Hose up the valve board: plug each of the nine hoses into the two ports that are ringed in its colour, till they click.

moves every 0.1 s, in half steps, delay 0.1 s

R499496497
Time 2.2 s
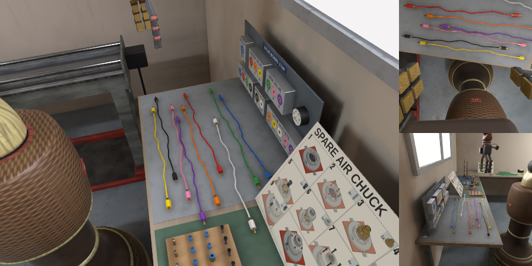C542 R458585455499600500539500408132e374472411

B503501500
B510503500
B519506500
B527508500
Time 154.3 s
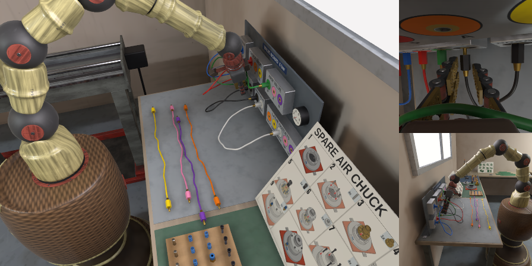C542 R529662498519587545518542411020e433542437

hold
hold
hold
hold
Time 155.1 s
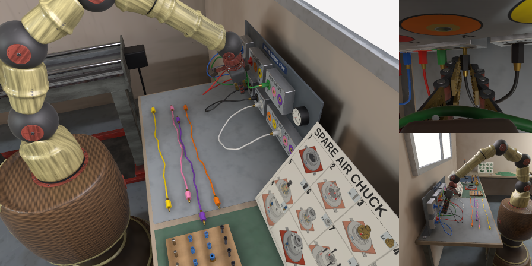C542 R529662498519588545518542411014e433542437

R503494499496496505500
R507492498491492507500
R511494500490494503500
R513494500493500495500
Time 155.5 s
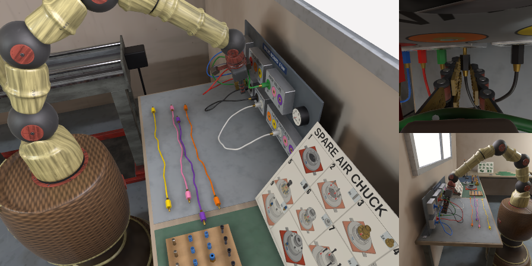C542 R529662497514590541519538410014e435543439

R519492500
R525488501504502495500
R526488499508502494500
R530486498511504493500
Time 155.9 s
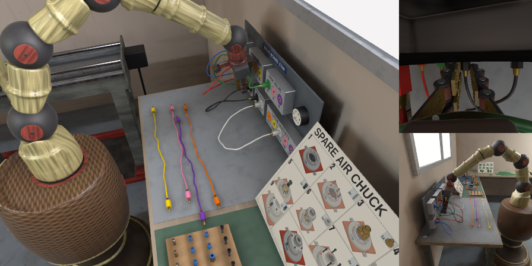C542 R530662498514591540519537409014e437544439

R532486499513504494500
R534484499513504494500
R534486499512506491500
R530486498512506491500
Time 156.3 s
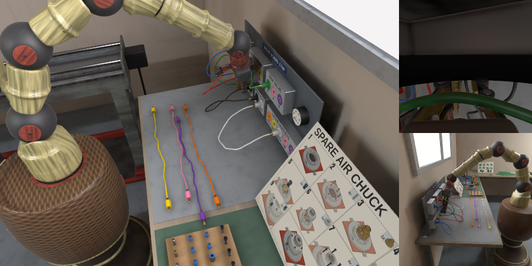C542 R531662498512588547519544412013e438546438

R516490497508504494500
R507494498503502497500
R501498498500502500500
R494500498
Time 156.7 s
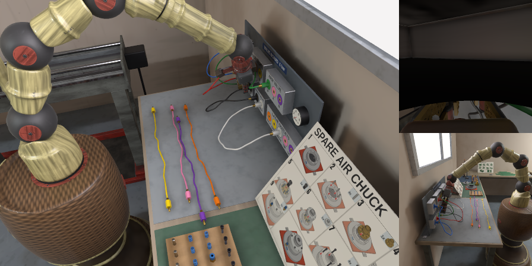C542 R532662498512585551519548415013e439547436

hold
R499498497
hold
hold
R497496497500500500500
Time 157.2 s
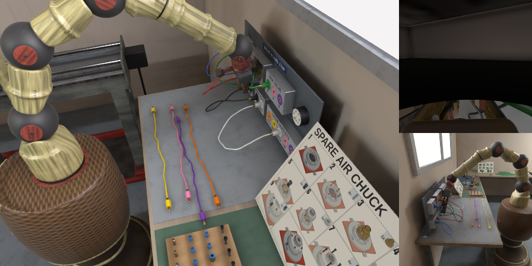C542 R531662498512585551519548414013e438546436

hold
hold
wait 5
R497496497500500500513
hold
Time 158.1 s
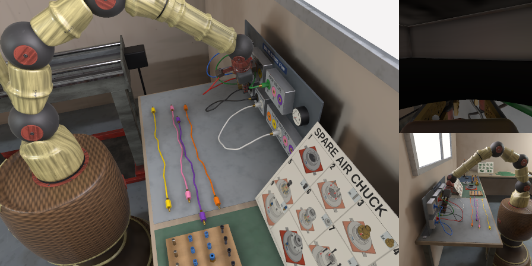C542 R531662498512585551519548414013e438546436

hold
hold
hold
hold
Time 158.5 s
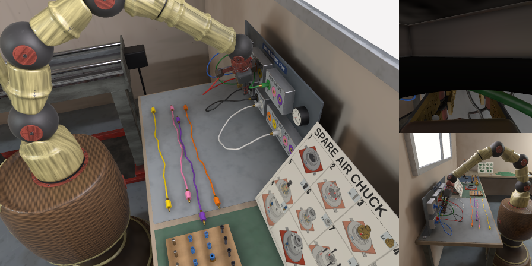C542 R531662497512585551519548414027e438546436

R499494497
R496484492
R493470483
R492446468
R488426455
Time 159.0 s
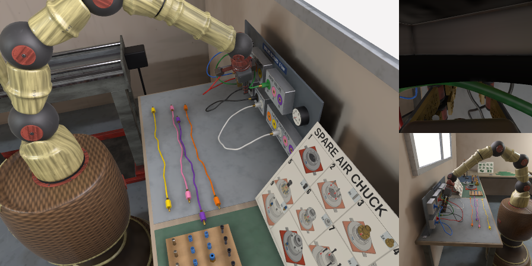C542 R531659496512585551519548414027e436544435

R485412446
R483406445
R483404445497496501500
R480408448496488501500
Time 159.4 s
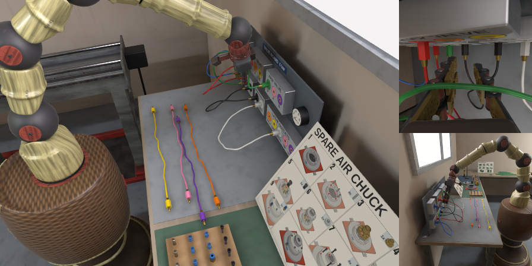C542 R528642486512585551519548415027e428535429

R477416456491476501500
R470426466489466500500
R463434478487462500500
R454438486485462499500
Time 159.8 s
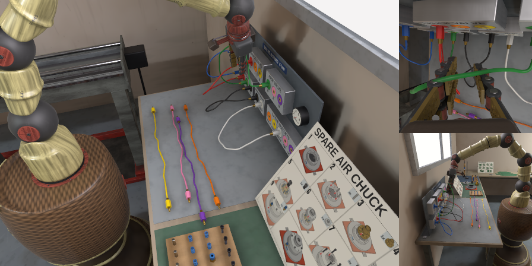C542 R523624476505588548533544416026e422529425

R444442495486462497500
R438450501488462498500
R435462511488460498500
R432474518488460498500
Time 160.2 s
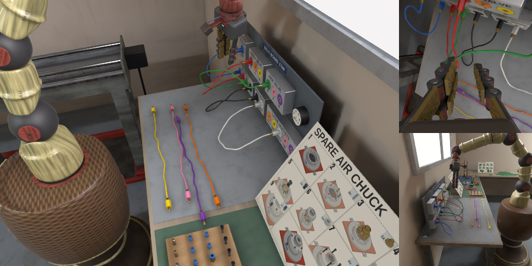C542 R511611475493592538558535427027e414524426

R430486524489462496500
R429496528489462494500
R432506529489462494500
R434514530489464494500
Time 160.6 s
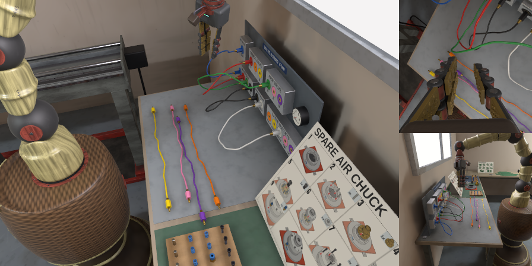C542 R496610480488595527579526444027e406521428

R440526532490464492500
R444532531492462493500
R448540528492464493500
R453546526493464491500
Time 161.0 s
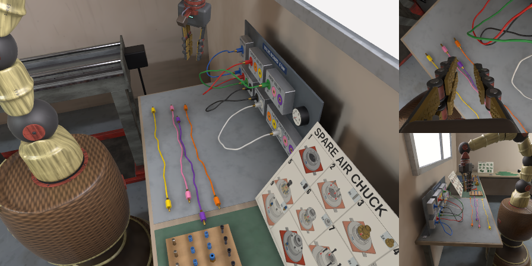C542 R485615486488598518591518463027e401520430

R460552524495464490500
R467556522495464490500
R472564518495464490500
R479570516497466490500
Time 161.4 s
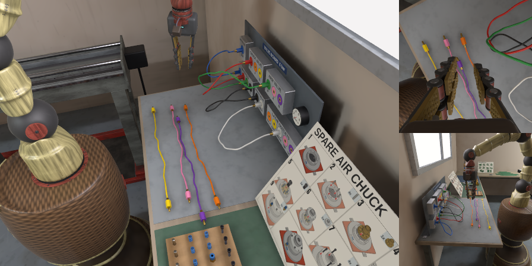C542 R476627491491599510599510489027e398521433

R483582511499472491500
R488592509498480493500
R492602506499490496500
R494604506
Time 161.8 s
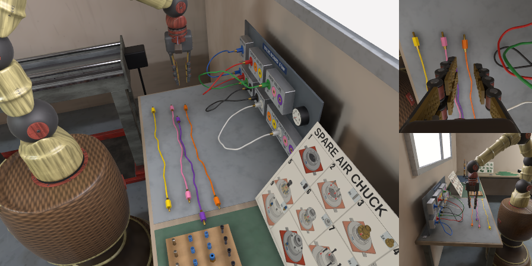C542 R472648495496600506599504511027e402526439

R495596502
R495582502
R497558501
R498536499
